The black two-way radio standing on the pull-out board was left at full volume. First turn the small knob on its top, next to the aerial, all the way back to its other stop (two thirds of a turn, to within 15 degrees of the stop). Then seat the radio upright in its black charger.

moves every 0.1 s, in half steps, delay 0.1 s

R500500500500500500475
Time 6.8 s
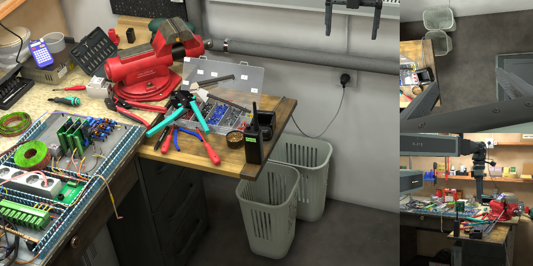C539 R573730627496600507596506473110e591663602

R488500500500510500500
R468500498498526502500
R448500497495542503500
R434500494495554503500
R426500493495560503500
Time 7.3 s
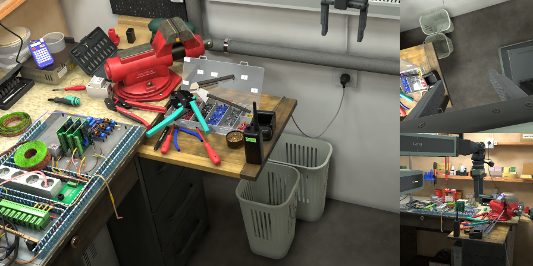C539 R565730627496600506588506452085e585663603

R422500490495562503500
R423500488495562503500
R423500486495562503500
R422500484496560501500
R422500480496560501500
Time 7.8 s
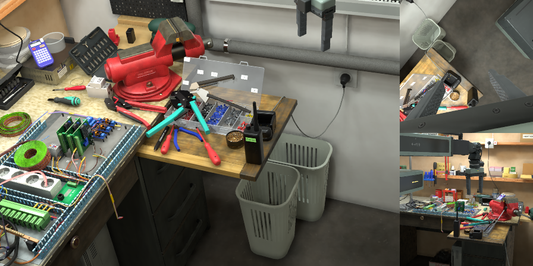C539 R545730624497600504549505413085e567663603

R423500478496562501500
R423500476496562501500
R421500474498562502500
R422500472498562502500
R422500470498562502500
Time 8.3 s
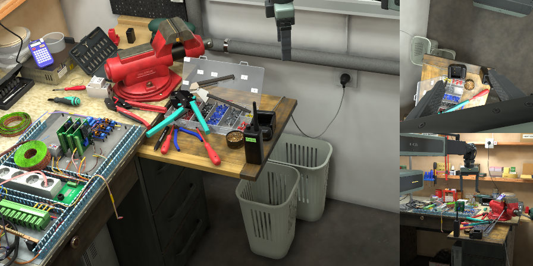C539 R525730618499600503496502400085e547663601

R420500468496562499500
R421500466496562499500
R423500464498562500500
R435500466498554500500
R450500473498540500500
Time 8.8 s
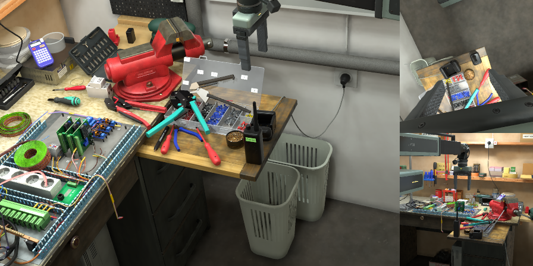C539 R504730609500600501444501417085e527663595

R472500485500524502500
R489500492
hold
hold
R500500502
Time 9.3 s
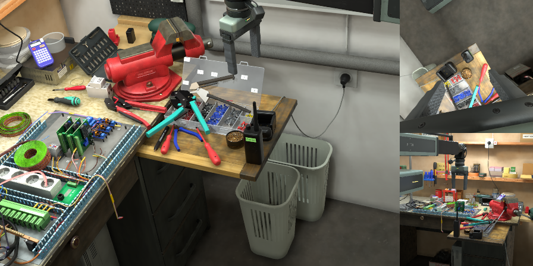C539 R499730605500600500432500427085e521663592

R500502502
R500510500e498510502
R500522500e498522500
R500534500e498534500
R500544500e498542502
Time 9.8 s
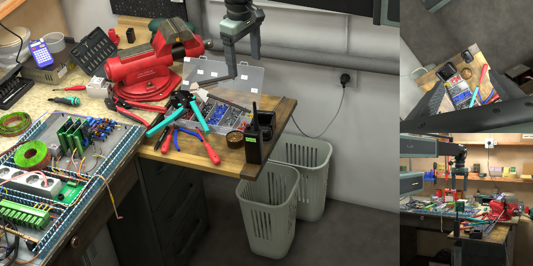C539 R499733606500600500432500427085e521665593

R500552500e498546502
R500560500e498546502
R500560500e498546502
R500558500e498546502
R500558500e498546502
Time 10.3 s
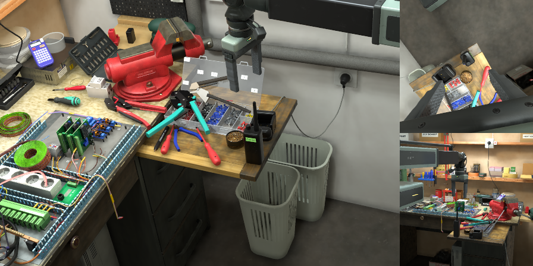C539 R499745606500600500432500427085e521677593

R500560500e498546502
R500560500e498546502
R500558500e498546502
R500560500e498546502
R500560500e498546502
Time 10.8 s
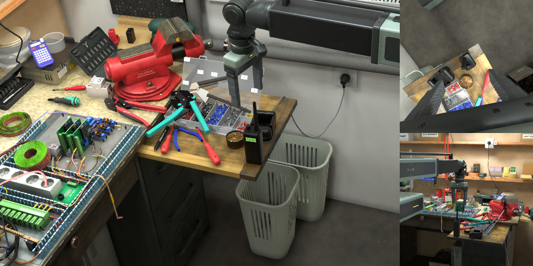C539 R499758606500600500432500427085e521690593

R500560500e498546502
R502558500e498546502
R502560500e498546502
R500558500e498546502
R500558500e498546502
